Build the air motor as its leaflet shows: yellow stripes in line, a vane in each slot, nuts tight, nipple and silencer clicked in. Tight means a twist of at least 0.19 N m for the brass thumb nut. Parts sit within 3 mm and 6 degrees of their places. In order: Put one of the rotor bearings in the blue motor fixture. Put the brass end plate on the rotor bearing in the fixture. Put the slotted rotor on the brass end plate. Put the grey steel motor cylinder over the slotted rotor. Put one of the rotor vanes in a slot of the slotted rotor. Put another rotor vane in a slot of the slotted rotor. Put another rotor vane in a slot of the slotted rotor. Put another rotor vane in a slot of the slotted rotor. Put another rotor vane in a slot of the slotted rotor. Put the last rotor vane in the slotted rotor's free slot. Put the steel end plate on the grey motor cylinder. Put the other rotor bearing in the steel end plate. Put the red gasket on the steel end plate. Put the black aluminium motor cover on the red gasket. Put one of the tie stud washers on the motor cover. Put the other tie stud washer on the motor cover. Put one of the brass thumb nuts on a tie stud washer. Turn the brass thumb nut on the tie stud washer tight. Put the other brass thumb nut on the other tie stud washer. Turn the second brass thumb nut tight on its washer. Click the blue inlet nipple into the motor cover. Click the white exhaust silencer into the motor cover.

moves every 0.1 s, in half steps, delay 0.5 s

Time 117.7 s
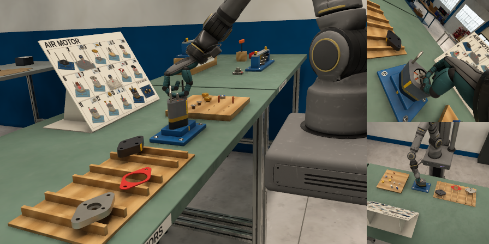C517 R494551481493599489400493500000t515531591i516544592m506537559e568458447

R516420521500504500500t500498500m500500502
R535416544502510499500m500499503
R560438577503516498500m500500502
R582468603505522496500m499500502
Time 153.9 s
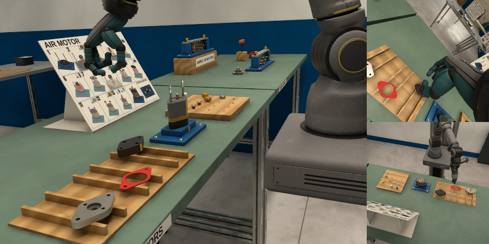C517 R463523410518598489409521535006t514526591i515553592m506537562e555459426

R507490412506502518500
R506492438502502513500
R504496465
R502496483
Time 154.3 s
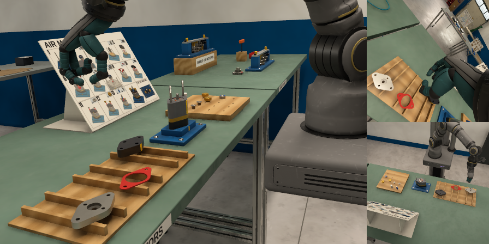C517 R461523385509600498409509540006t514526591i515553592m506537562e551463415

hold
hold
hold
R500500503
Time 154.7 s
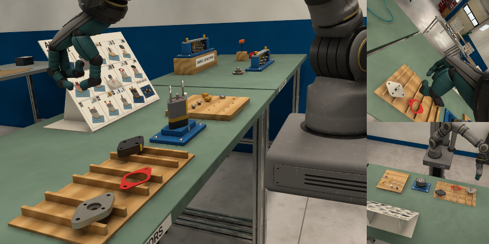C517 R462522373501600500409501541006t514526591i515553592m506537562e551465410

hold
hold
hold
R501498504
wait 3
R500500503
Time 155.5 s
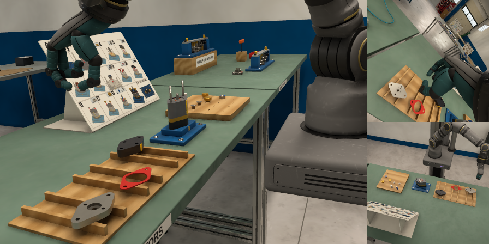C517 R462522373500600500409501541006t514526591i515553592m506537562e551465409

Rt501498503i499503504m499500503
Rt500489510i498513511m499503517
Rt501477514i499526513m498520535
Rt500469510i502531508m498539538
Rt499473503i504520502m498549526
Rt498484499i504511499m500531510
Rt498493498m501520501
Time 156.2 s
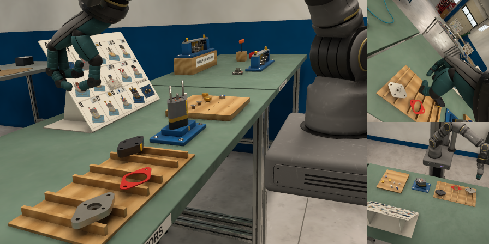C517 R462522373500600500409501541016t515521597i513561600m505537572e551465409

hold
R500502503t499502501i501497501m500498500
R500524503t500508501i500492501m500493500
R500556503t500509501m500490500
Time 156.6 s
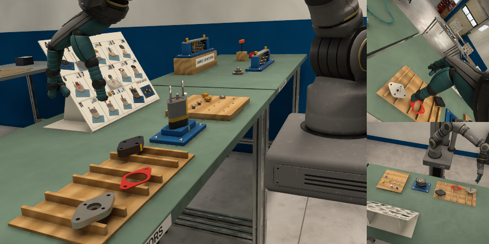C517 R462522373500600500409501541079t514492604i516586605m503581606e551465409

R498600501501500502500t500504501i500495500m500496500
R500634500t500502501i500497500m500497500
R500652500t500501500
R501656502
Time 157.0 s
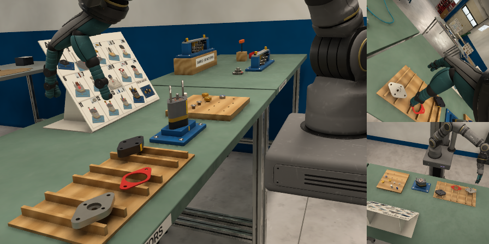C517 R462523373500600500409501541080t513492604i518585605m503584606e551465409

R502634503
R502606503t500502500
R501566504t500501500i500499500m500499500
Ri500500499
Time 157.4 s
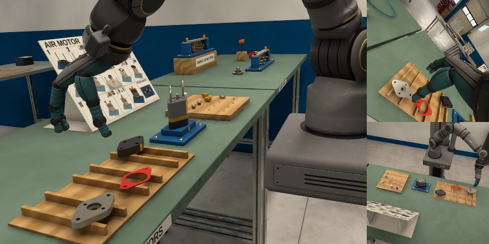C517 R461541372500600501409500541068t513498606i517579606m504579606e547468406

R500512503t500501500i501500500
Ri501500500
Rt500499500
Rt500501500i500498500
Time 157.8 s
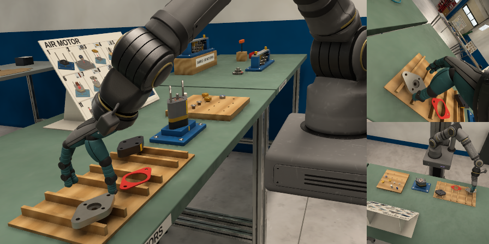C517 R462560373500600501409500541066t513499605i517578606m504578606e543473402

hold
R501498502t500501500
R500498500i499501500
hold
R500498500
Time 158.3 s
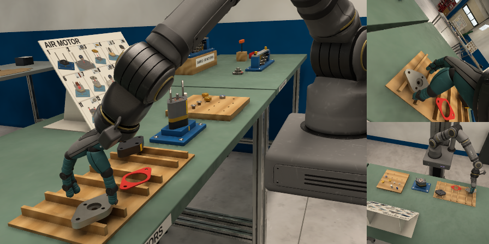C517 R462562373500600500409500541064t513501605i518576605m504578606e543474401

Ri500501500
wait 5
R501510502
R501522502499500498500
R501532502
R500532503
R500522503
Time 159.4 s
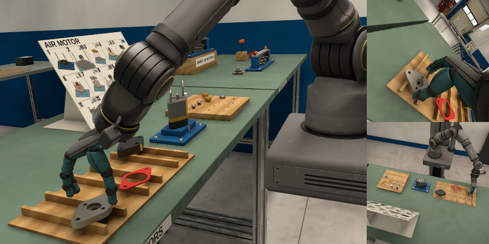C517 R462562372500600500409500541065t513500605i517578605m504578606e543474401

hold
hold
hold
hold
